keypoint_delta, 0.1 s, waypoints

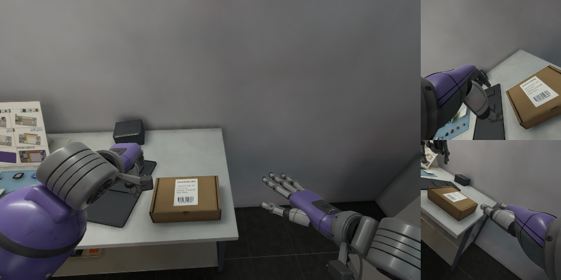R 172 446 225, -22 96 16, -26 -22 94, 49, tips 69 88 87, 34 146 93, 6 157 98, -23 148 93. L -175 383 308, -4 98 17, 7 18 -98, 46, tips 15 -5 124, 15 -88 126, 7 -43 74, -10 -40 66. Base. Camera 549, 0 65 76, 100 0 0

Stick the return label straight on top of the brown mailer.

done
